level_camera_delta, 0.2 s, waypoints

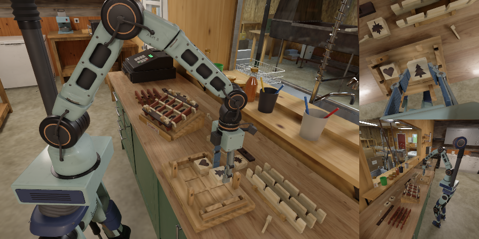R 155 532 587, -1 100 0, 38 1 -92, 57. Base. Camera 650, 1 49 87, 100 -2 0

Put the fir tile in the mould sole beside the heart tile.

R509514485499498499491
